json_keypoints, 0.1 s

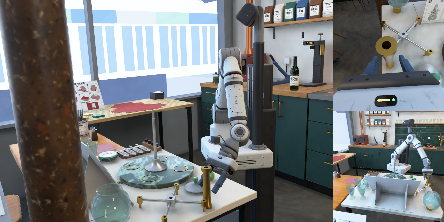R 282 592 79, 63 35 -69, 48 -88 0, 62. Base. Camera 495 1560 557, -8 -98 -20, -99 9 -5
{"arm": {"points": [206.0, 550.2, 161.8, 262.5, 628.0, 79.2, 301.8, 556.6, 79.0]}, "base": [0.0, 0.0, 0.000]}

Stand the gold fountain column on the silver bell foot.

{"arm": {"points": [209.7, 552.4, 154.9, 266.1, 630.4, 72.4, 305.5, 559.0, 72.2]}, "base": [0.1, 0.0, 0.000]}
